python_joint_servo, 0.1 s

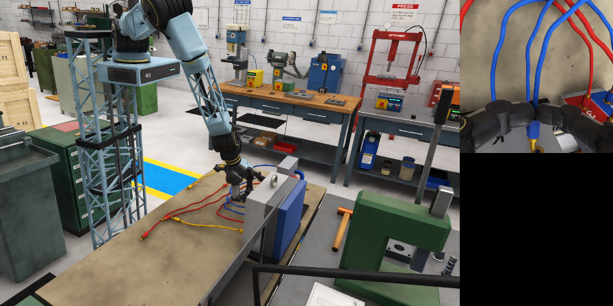R joints 43 72 24 106 -134 0 19, 662 -133 104, 27 29 -92, 14 93 33, 0, tips 0 -14 158, 30 102 174, 0 9 160, -30 94 176. Torso joints 877. Base. Camera 925 -1160 746, -29 87 -40, 94 34 5
arm.servo_j([0.748, 1.264, 0.422, 1.852, -2.347, 0.002, 0.337])
arm.gripper.move(0.000)
arm.move_thumb(0.000, -0.014, 0.158)
arm.move_index(0.030, 0.102, 0.174)
arm.move_middle(0.000, 0.009, 0.160)
arm.move_ring(-0.030, 0.094, 0.176)
torso.move(0.877)
base.move(0.000, 0.000, 0.000)

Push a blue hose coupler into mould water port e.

arm.servo_j([0.726, 1.258, 0.402, 1.844, -2.342, -0.013, 0.341])
arm.move_thumb(0.000, -0.010, 0.156)
arm.move_index(0.030, 0.107, 0.171)
arm.move_middle(0.000, 0.002, 0.156)
arm.move_ring(-0.030, 0.093, 0.176)
